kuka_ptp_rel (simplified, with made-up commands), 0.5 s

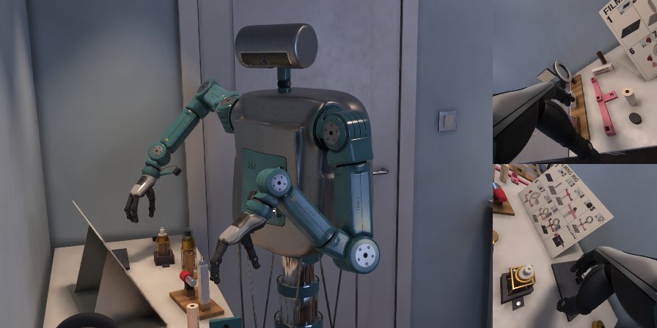R joints 69 116 -110 111 -44 16 115, 239 -526 151, 1 1 -100, 97 25 2, 58, tips 15 9 124, 24 82 126, 6 83 126. L joints 4 13 -13 144 3 -105 19, 358 201 206, 0 0 -100, -100 0 0, 96, tips 15 12 123, 21 -106 124, 4 -106 125. Torso joints 402. Base. Camera 1110 1307 735, -57 -80 -20, -81 59 -3

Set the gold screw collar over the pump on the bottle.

R: PTP_REL {A1 -3.02, A2 -11.43, A3 0.85, A4 -19.45, A5 7.40, A6 -5.46, A7 11.47}
R: GRIP(61.2)
R: SET_thumb({thumb_x 0.5, thumb_y 2.0, thumb_z 0.1})
R: SET_middle({middle_x 1.0, middle_y 0.4, middle_z 0.0})
L: PTP_REL {A1 -0.16, A2 0.02, A3 -0.02, A4 -0.06, A5 -0.05, A6 0.21, A7 0.01}
SET_torso({t1 0.8})
